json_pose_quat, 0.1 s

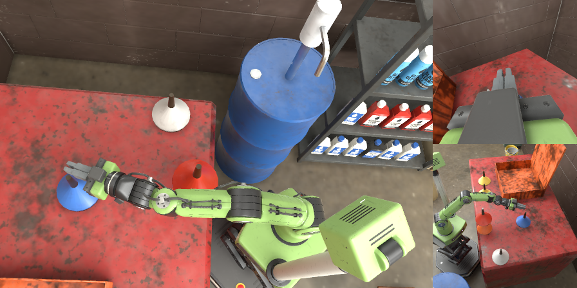R 565 449 237, 88 43 -20, 44 -90 0, 6. Camera 144 463 1227, 20 -34 -92, -68 -72 12
{"arm": {"position": [0.565, 0.449, 0.237], "rotation": [0.142, -0.753, -0.177, -0.617], "gripper": 0.006}}

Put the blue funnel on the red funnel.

{"arm": {"position": [0.563, 0.461, 0.196], "rotation": [0.124, -0.753, -0.153, -0.628], "gripper": 0.046}}
